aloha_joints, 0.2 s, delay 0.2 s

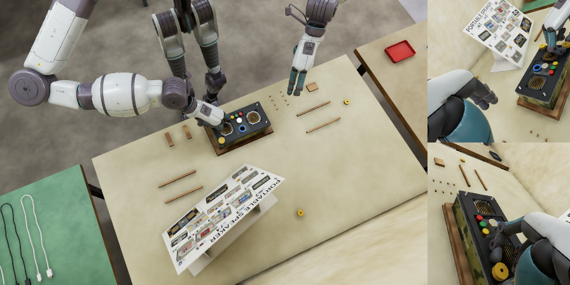R joints 45 58 -70 130 35 -52 31, 457 -95 73, 4 3 -100, 71 70 6, 6, tips 9 38 133, 41 75 135, 9 55 90. L joints 14 66 -18 138 56 -66 17, 446 243 192, 1 1 -100, -81 58 0, 119, tips 21 14 152, 29 -129 154, 6 -130 155. Torso joints 568. Base. Camera 861 -262 1185, -29 12 -95, 41 91 -1
[0.248, 1.154, -0.310, 2.412, 0.983, -1.149, 0.290, 1.00, 0.021, 0.014, 0.152, 0.029, -0.129, 0.154, 0.006, -0.130, 0.155, 0.792, 1.007, -1.214, 2.275, 0.609, -0.908, 0.538, 0.05, 0.009, 0.038, 0.133, 0.041, 0.075, 0.135, 0.009, 0.055, 0.090, 0.568, 0.000, 0.000, 0.000]

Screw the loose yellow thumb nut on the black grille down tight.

[0.249, 1.153, -0.311, 2.411, 0.983, -1.149, 0.290, 1.00, 0.021, 0.015, 0.152, 0.029, -0.130, 0.154, 0.006, -0.131, 0.154, 0.792, 1.007, -1.214, 2.275, 0.609, -0.908, 0.539, 0.00, 0.014, 0.045, 0.132, 0.036, 0.068, 0.133, 0.009, 0.055, 0.090, 0.568, 0.000, 0.000, 0.000]
